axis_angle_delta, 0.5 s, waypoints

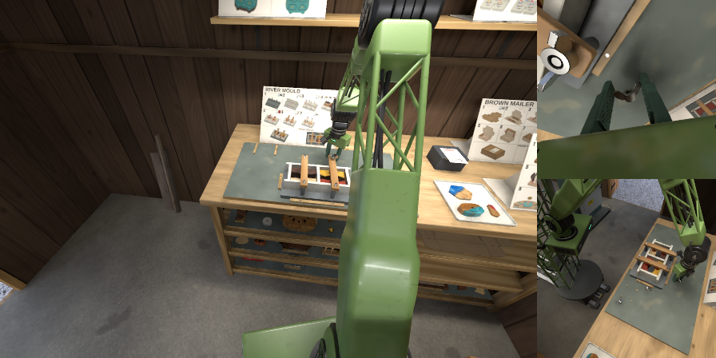R 812 -247 900, 0 0 -100, 80 60 0, 40. Base. Camera 22 182 1534, 73 -11 -67, -15 -99 0

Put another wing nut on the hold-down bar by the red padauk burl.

position: 0.0 0.0 0.0; rotation: 0.46 -0.49 0.74 0.3; gripper: 3.8
base: 0.0 0.0 -7.6
